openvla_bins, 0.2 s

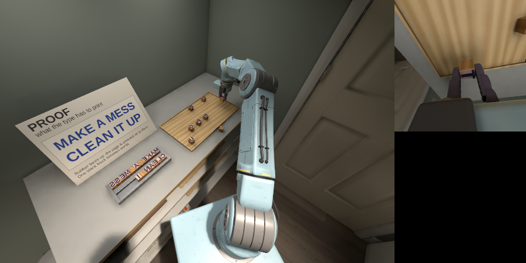R 162 -200 934, 0 66 75, -73 -51 45, 25. Head -18 49. Camera 646, 0 -66 -75

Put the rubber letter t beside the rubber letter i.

106 144 106 128 128 128 0 128 128
